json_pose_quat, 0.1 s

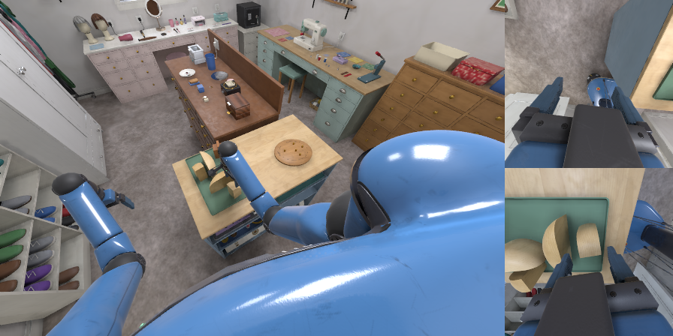R 525 -142 159, 0 0 -100, -97 -26 0, 68. L 575 354 205, 0 0 -100, 0 -100 0, 94. Base. Camera 94 -33 885, 51 -26 -82, -45 -89 0
{"right": {"position": [0.525, -0.142, 0.159], "rotation": [0.002, -0.794, 0.608, 0.000], "gripper": 0.068}, "left": {"position": [0.575, 0.354, 0.205], "rotation": [0.000, -1.000, 0.000, 0.000], "gripper": 0.094}, "base": [0.000, 0.000, 0.000]}

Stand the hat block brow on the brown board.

{"right": {"position": [0.525, -0.141, 0.137]}, "left": {"position": [0.575, 0.354, 0.204]}}
